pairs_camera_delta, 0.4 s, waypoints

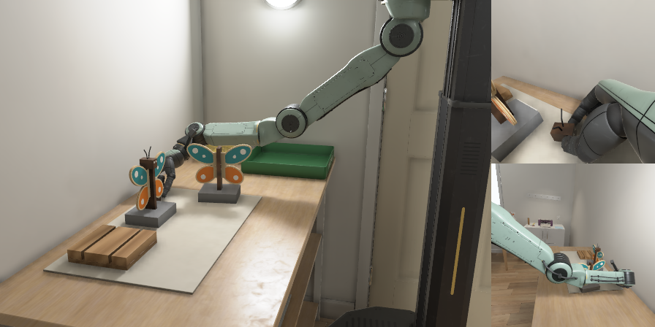R -279 92 1480, 5 86 -50, -100 2 -7, 6, tips 19 38 148, 22 74 150, 8 52 82, -14 49 73. Base. Camera 521, 0 -96 -27

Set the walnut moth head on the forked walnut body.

position x=+1 y=-16 z=-4 rotation rx=+0.0 ry=+0.2 rz=+0.1 grip=-6 thumb thumb_x=+3 thumb_y=+16 thumb_z=-5 index index_x=+2 index_y=-16 index_z=-5 middle middle_x=+0 middle_y=+0 middle_z=-5 ring ring_x=+0 ring_y=+1 ring_z=-4 | base forward=+0 left=+0 turn_left=+0.0
